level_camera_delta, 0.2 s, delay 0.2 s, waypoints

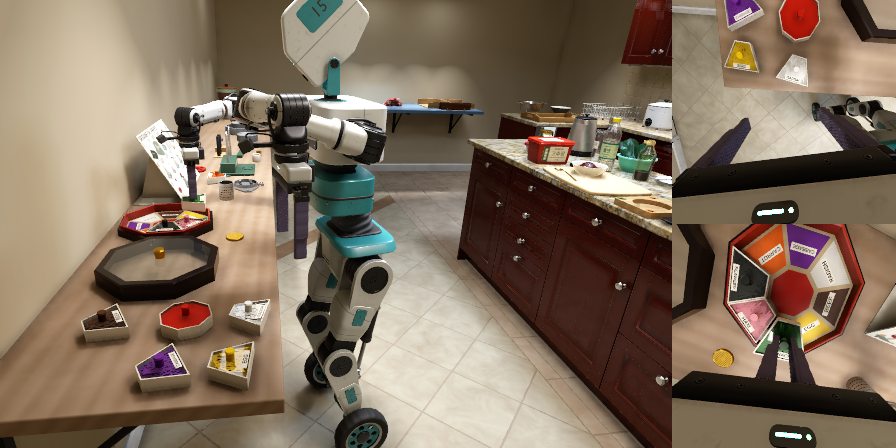R -470 478 1420, -1 100 0, -37 0 93, 18. L -80 366 826, 0 100 0, -35 0 94, 128. Base. Camera 587, 1 37 93, 100 -4 0

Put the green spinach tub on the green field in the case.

R500499500500500500495 B500500500
